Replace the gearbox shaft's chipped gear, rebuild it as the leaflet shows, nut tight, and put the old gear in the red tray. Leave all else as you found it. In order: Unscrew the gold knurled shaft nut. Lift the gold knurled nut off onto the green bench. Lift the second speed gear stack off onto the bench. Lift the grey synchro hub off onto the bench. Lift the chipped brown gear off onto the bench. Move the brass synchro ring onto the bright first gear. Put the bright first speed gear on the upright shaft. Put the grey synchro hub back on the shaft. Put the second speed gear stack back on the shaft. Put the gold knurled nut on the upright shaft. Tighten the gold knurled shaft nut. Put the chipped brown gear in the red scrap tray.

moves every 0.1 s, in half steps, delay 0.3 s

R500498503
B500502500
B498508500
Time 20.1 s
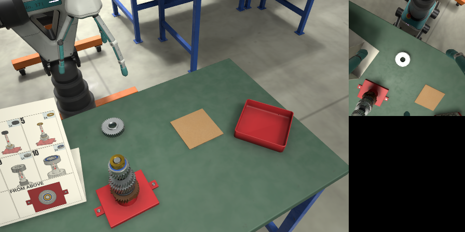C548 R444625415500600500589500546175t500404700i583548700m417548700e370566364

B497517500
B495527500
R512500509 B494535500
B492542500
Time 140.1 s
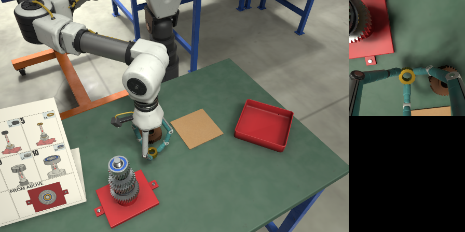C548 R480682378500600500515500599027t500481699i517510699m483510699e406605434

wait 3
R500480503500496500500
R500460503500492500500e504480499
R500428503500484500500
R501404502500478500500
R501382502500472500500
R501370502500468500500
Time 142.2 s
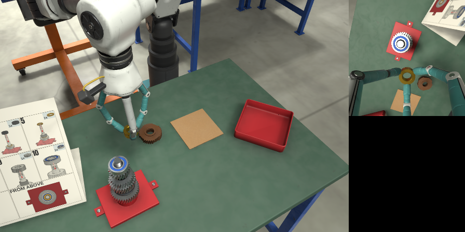C548 R471634358501600501464499593027t500481699i517510699m483510699e420587431

R491522485e516506495
Rt500519494i473484488
hold
hold
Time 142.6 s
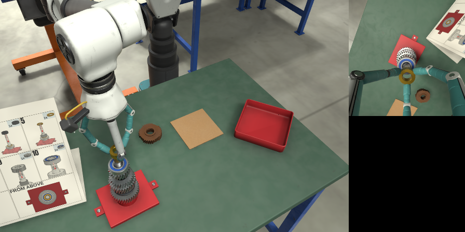C548 R465637347500600501456499590027t500481699i517510699m483510699e429587429

hold
hold
hold
R502498506
R500498507
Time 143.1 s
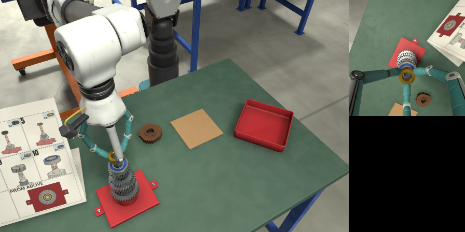C548 R465639346500600500456500590027t500481699i517511699m483510699e429587429

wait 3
R502506506t500521493i471482486m529484487
R502516503t500522493i469481485m531483486
R502522503
R502522503
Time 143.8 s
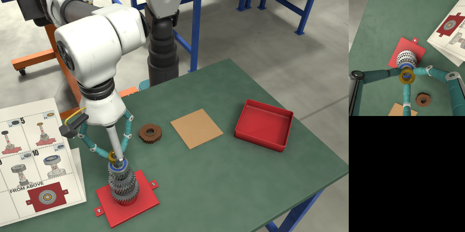C548 R465639346500600500456500590027t500481699i517511699m483510699e429587429

hold
hold
hold
R501502504500544500500
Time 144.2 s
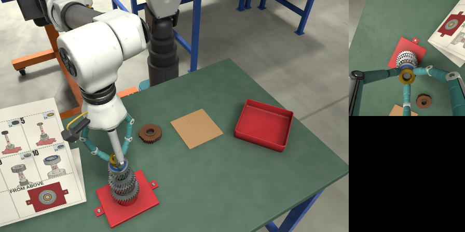C548 R465642346500600500456500590027t500481699i517511699m483510699e428589429

R501502504500592500500
R501502504500630500500e509504498
R501502504500646500500
R501502504500652500500e509500498
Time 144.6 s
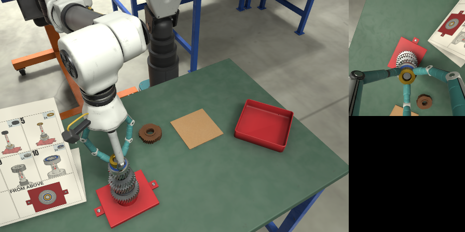C548 R465642346500600500459500591027t500480699i517510699m483510699e428589429

R501502504500654500500
R501502504500656500500e509498498
R501502504500656500500t500523492i468483485m530482486
R501502504500656500500
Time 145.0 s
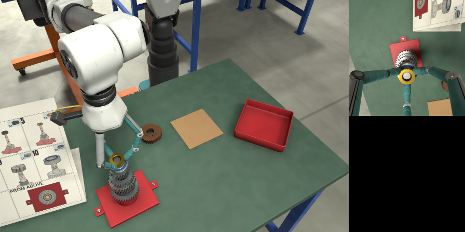C548 R465643346500600500530500595027t500480699i517510699m483510699e428589429

R501502504500656500500e506502501
R501502504500656500500
R501502504500656500500
R501502504500656500500e506502501
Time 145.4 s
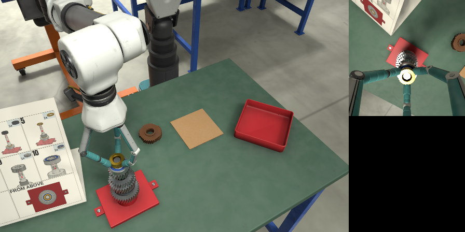C548 R465643346500600500591500542027t500480699i517510699m483510699e428589429

R501502504500656500500
R501502504500656500500
R501502504500654500500e506500501
R501502504500654500500
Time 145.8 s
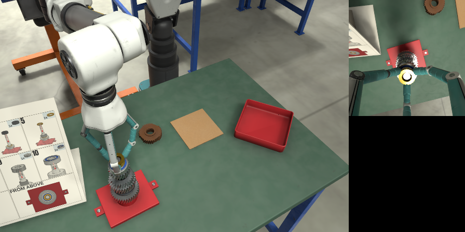C548 R465643346500600500592500461027t500480699i517510699m483510699e428589429

R501502504500656500500
R501502504500656500500e506500501
R501502504500656500500
R501502504500656500500
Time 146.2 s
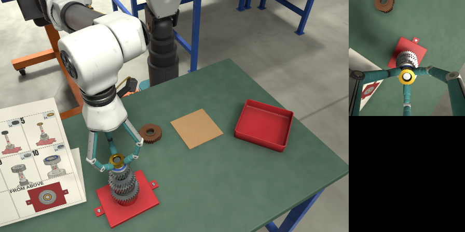C548 R465643346500600500534500406027t500481699i517510699m483510699e428588429

R501502504500656500500e506500501
R501502504500656500500
R501502504500656500500
R501502504500656500500e506498501
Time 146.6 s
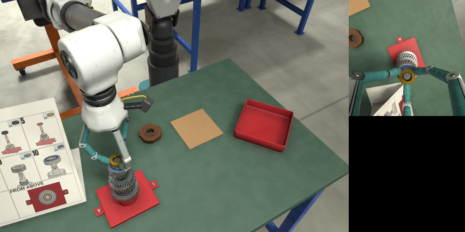C548 R465643346500600500453500412027t500481699i517510699m483510699e428588429

R502502506500656500500
R500502507500654500500
R499502506500648500500t500517495i476486490m523486490e506498498
R499502506500612500500t500506499i491495498m508495498
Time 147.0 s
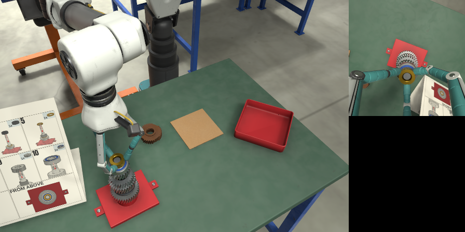C548 R465643346500600500403500476027t500481699i517510699m483510699e428587430

R501502504500572500500t500499500i500501500m499500500
R501502504500536500500t500499500i500501500m498501500
Rt500499500i500501500m498501500
Rt500498500i501501500m498501500
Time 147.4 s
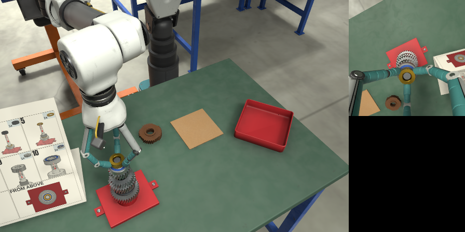C548 R465643346500600500414500551028t500480699i518510699m483510699e427586430

Rt500497500i502502500m497501500
Rt500497499
Ri502502500
R501496504500492500500t500499500i501501500
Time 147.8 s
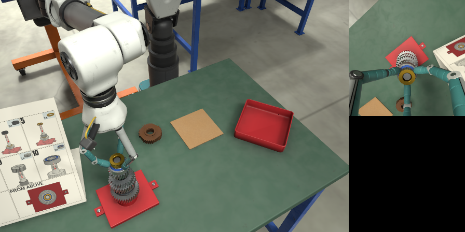C548 R465643346500600500423500563033t500478699i520511700m481512699e427586430

R501496504500454500500
R501496504500410500500t500499501m499500501
R501498504500374500500e510508497
R501496504500356500500
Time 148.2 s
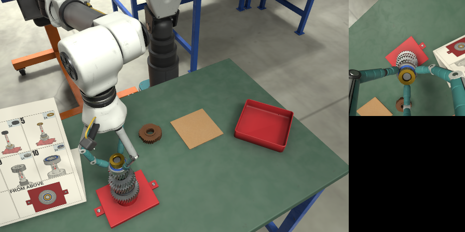C548 R465643346500600500421500562039t500474699i522513700m478513699e427586430

R501496504498350501500
R501496504498348501500e508508497
R501498504500346500500
R501496504500346500500i501500500
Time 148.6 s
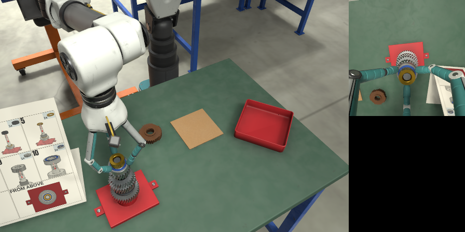C548 R465643346500600500400500502040t500474699i522513700m477513700e427587430

R501496504500346500500e510504497
R501498504500346500500
R501496504500346500500
R499496506500346500500
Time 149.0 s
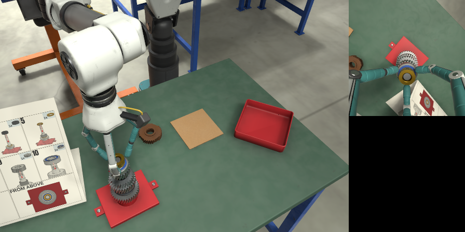C548 R465643346500600500431500428040t500474699i523513700m477513700e427587430

R501496504500346500500e510502500
R501496504500346500500
R501496504500346500500
R502496506500346500500
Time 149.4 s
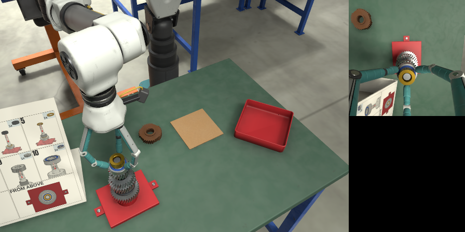C548 R465643346500600500507500400040t500474699i523513700m477513700e427588429

R501498504498346501500
R501496504498346501500e508504497
R499496506498346501500
R501496504500346500500
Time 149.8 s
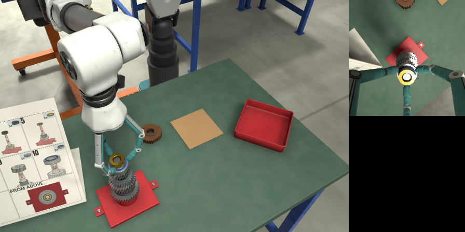C548 R465643346500600500579500438040t500474699i523513700m477513700e427588429

R501496504500346500500e512506496
R501496504500346500500
R501496504500346500500e513502497
R501498504498346501500
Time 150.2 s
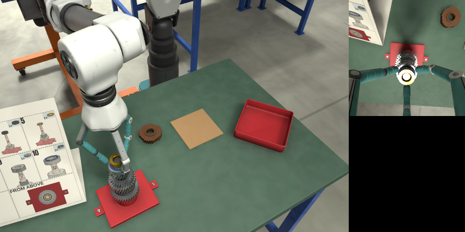C548 R465643346500600500599500517040t500474699i523513700m477513700e427589429

R501498504498346501500
R501496504498346501500e507500500
R501496504500346500500
R501496504500352500500t500503500i497498500m503498500
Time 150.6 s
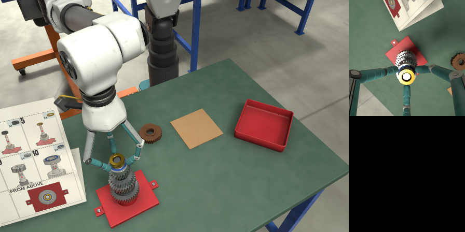C548 R465643346500600500554500584040t500474699i523513700m477513700e427589429

R502498506500388500500t500505500i495497500m505497500
R501498504500430500500t500505500m505497500
R501496504500466500500t500505500i495497500m505497500
Rt500500499i499500500m501500500
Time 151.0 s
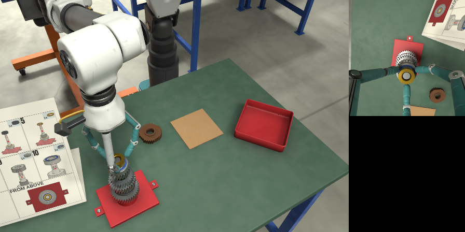C548 R465643346500600500476500597037t500475699i522513700m479512700e427589429

Rt500509497i489493496m513494496
Rt500518494i478486491m524487490
Rt500522493i473484488m528485488
hold
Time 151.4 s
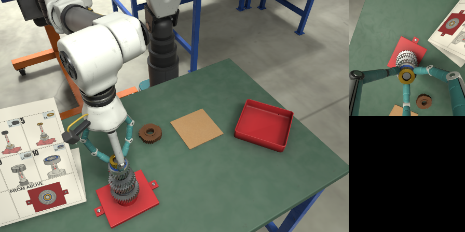C548 R465643346500600500456500590031t500477699i519511700m481510700e428590429

hold
Rt500517495i478487491m522487491
Rt500516495i479487491
R501492504
Rm522488491
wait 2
R499494506498546501500t500520493i474484489m526485488
R499494506498592501500t500522492i471482487m529483486e506498501
R499494506500630500500t500523492i469482486m530482486
R499494506500646500500
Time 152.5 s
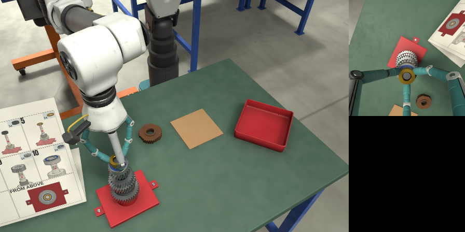C548 R465643346500600501455500589028t500480699i518510699m483510699e428590429

R499494506500652500500m530482486e510496500
R499494506500654500500
R499494506500654500500
R499494506500654500500
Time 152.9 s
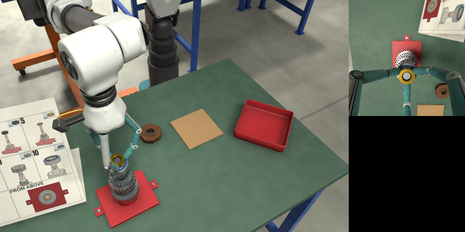C548 R465643346500600500510500599027t500480698i517510699m484510699e427589429

R499494506500654500500e510500500
R500494507500654500500
R500494507500654500500
R500494507500654500500e510500497
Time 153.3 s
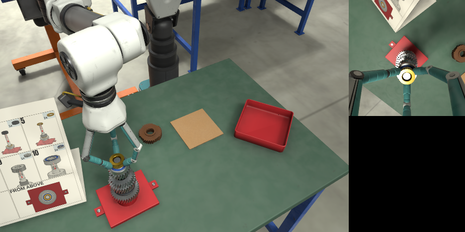C548 R465643346500600500580500560027t500480698i517510699m483510699e427589429

R500494507500654500500
R500494507500654500500
R500494507500654500500e512494499
R500494507500654500500
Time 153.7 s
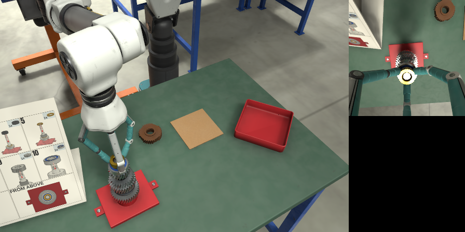C548 R465643346500600500598500481027t500480698i517510699m483510699e427589429

R502492506500654500500
R502494506500654500500
R502494506500656500500e515500496
R502494506500656500500t500515496i477487491m521485491
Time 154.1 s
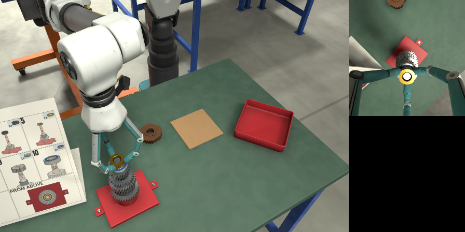C548 R465643346500600500552500415027t500480698i518510699m484510699e427588430

R502494506500654500500i478487491e513492500
R502494506500654500500m521486491
R502494506500654500500
R502494506500654500500
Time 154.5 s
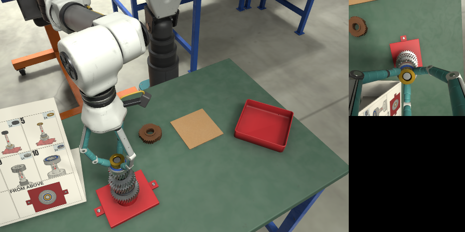C548 R465643346500600500471500404027t500480698i518510699m484510699e427588430

R502494506500654500500e510500500
R502494506498654501500
R502494506498654501500
R502494506498648501500t500512497i483491494m516490494e509498498
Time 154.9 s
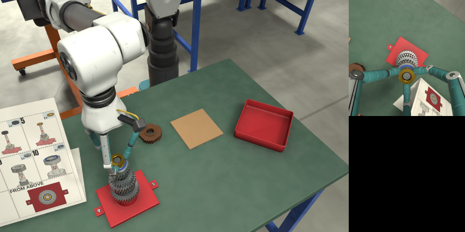C548 R464643346500600501410500457028t500479699i518510699m483510699e428587430

R501494504499612498500t500504499i494497498m505496498
R501494504499570498500t500499500i501500500m499500500
R501494504500534500500t500499500i501501500m499500500
Rt500498500i501501500m499500500
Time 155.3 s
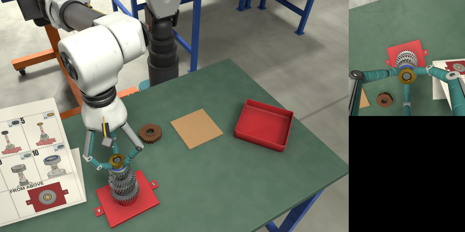C548 R465643346500600500407500537028t500479699i518510699m483510699e427586430

Rt500498500i501501500m498500500
Rt500497500i502501500m498501500
Rt500499500
Rt500499500i502501500m497502500
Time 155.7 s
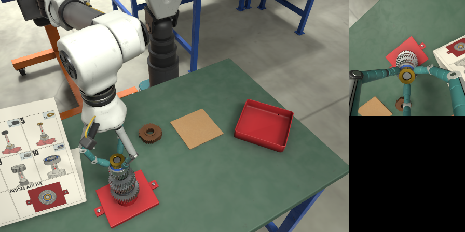C548 R465643346500600500422500563032t500477699i520511700m481511700e427586430

hold
hold
R501498504t500499501
R501500504
Rt500499500
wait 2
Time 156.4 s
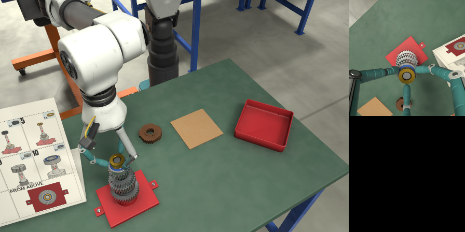C548 R465643346500600500423500563039t500474699i523513700m477513700e427586430

hold
R501496504500454500500
R501496504500408500500e509506498
R501496504500370500500
R501496504500356500500
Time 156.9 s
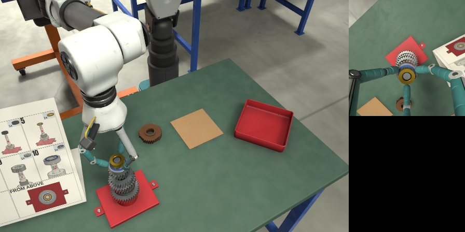C548 R465643346500600500423500563040t500474699i523513700m477513700e427586430

R501496504500350500500e507508500
R501496504499348498500
R501498504500346500500
R501498504500346500500e510504500
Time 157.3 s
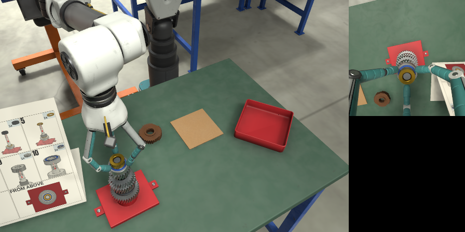C548 R465643346500600500401500512040t500474699i523513700m477513700e428587430

R501498504500346500500
R501496504500346500500
R499496506500346500500
R500498503500346500500e510508497
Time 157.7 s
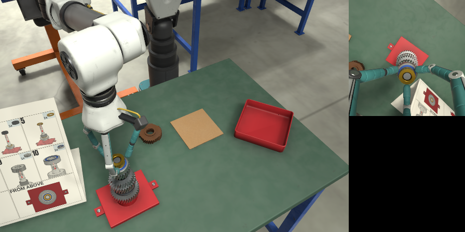C548 R465643346500600500424500435040t500474699i523513700m477513700e427587430

R501496504500346500500
R501496504500346500500
R502496506500346500500e510504497
R501498504500346500500
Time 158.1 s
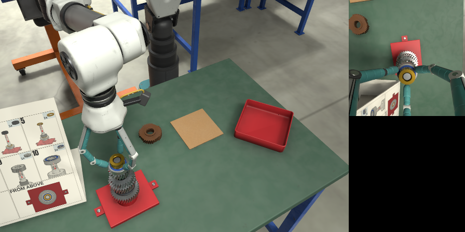C548 R465643346500600500497500400040t500474699i523513700m477513700e427588430

R501496504500346500500
R501496504500346500500
R501496504500346500500e510506500
R501498504498346501500
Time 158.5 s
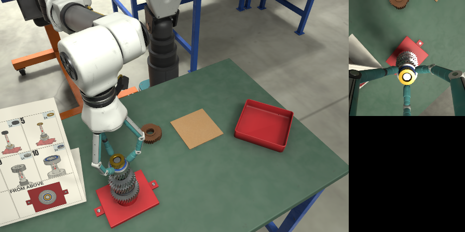C548 R465643346500600500572500430040t500474699i523513700m477513700e427588429

R501498504498346501500
R501498504500346500500e507504500
R501498504500346500500
R501496504500346500500
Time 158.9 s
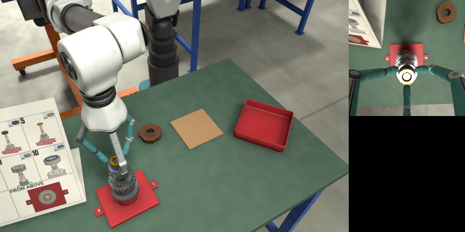C548 R465643346500600500600500506040t500474699i523513700m477513700e427589429

R501494504500346500500e512502499
R499494506500346500500
R501498504500346500500
R501500504500352500500t500502500i497499500m503498500
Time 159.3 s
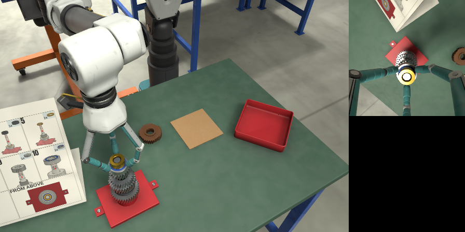C548 R465643346500600500563500578040t500474699i523513700m477513700e427590429

R502500503500388500500t500504500i495498500m505497500e509504498
R501496504497430500500t500504500
R501494504497466500500t500504500i495497500m505497500
Rt500504501i499499500m501500500
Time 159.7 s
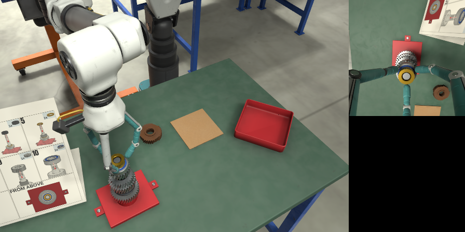C548 R465643346500600500485500599039t500474699i522513700m478513700e428590429

Rt500501500i498498499m502499499
Rt500509497i487492495m514493495
Rt500518493i475485490m526486489
Rt500524491i468481485m533482485
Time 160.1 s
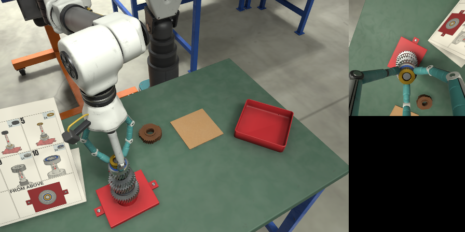C548 R465643346500600500456500590031t500478700i518512700m481510700e427590429

R501496504500508500500
R499496506500546500500
R499496506500590500500t500522492m531481486
R499496506500626500500e512500496
R499496506500644500500
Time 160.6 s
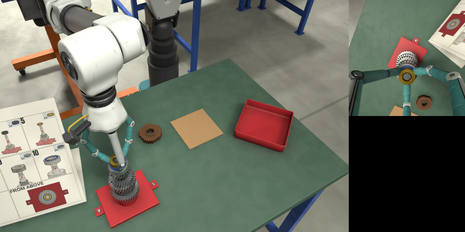C548 R465643346500600500456500590027t500481698i517511699m483510699e427590429

R501496504500652500500
R501496504500654500500e513500497
R501496504500654500500
R502496506500654500500e510496500
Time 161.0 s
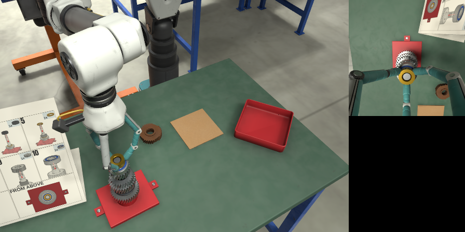C548 R465643346500600500510500599027t500480698i517510699m483510699e427590429

R502496506500654500500
R501494504500654500500
R501496504500654500500e510500500
R499496506500654500500
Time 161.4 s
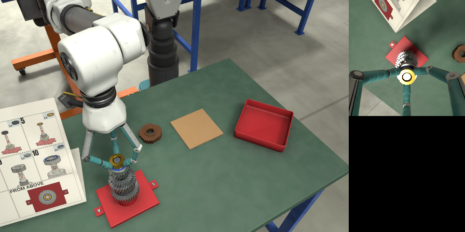C548 R465643346500600500580500560027t500480698i517511699m483510699e427589429

R500496507500654500500
R501496504500654500500i469483486m532482486e511494501
R501496504500654500500
R502494506500654500500
